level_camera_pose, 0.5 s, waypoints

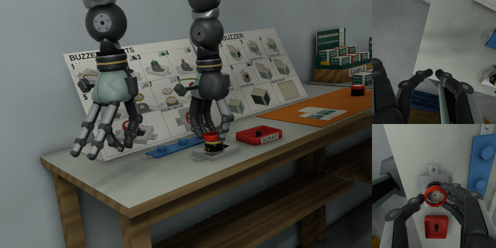R 43 261 916, -1 100 0, -62 0 79, 42, tips 0 -28 144, 23 23 145, 0 32 147, -23 24 146. L -145 222 762, 1 100 0, 59 0 81, 4, tips 0 12 145, 23 -101 130, 0 -10 147, -23 -101 131. Base. Camera 318, -2 25 97, 100 9 0
R511565479499600500438500579042t500500500i500500500m500500500r500500500 L464556440501600500559500581004t500500500i500500500m500500500r500500500 B500500500

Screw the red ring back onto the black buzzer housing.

R511568479499600500438500579028t500511497i500499500m500485497r500497499 Li500499499r500498498
